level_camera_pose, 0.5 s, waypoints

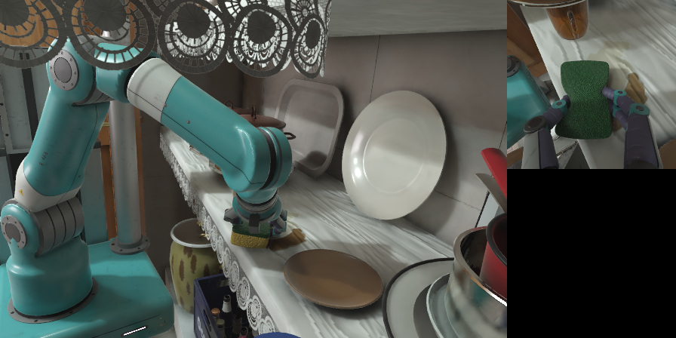R 23 284 553, 7 73 68, 100 0 -10, 38, tips 0 -32 122, 10 21 124, -10 21 124. Camera 307, 2 31 95, 100 -5 0
R506571388507573568600500490038t500500500i500500500m500500500

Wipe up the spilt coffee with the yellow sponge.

R522571388513573567598500481023t500508499i500494499m500496499
